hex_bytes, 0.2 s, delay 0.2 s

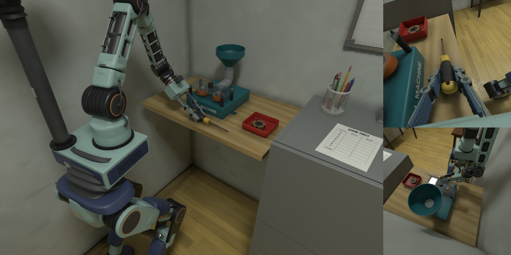R 13 594 967, 61 63 -48, -62 -1 -79, 31. Base. Camera 1425, -1 57 82, 100 2 0

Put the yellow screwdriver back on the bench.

800800800800800800D60800800800
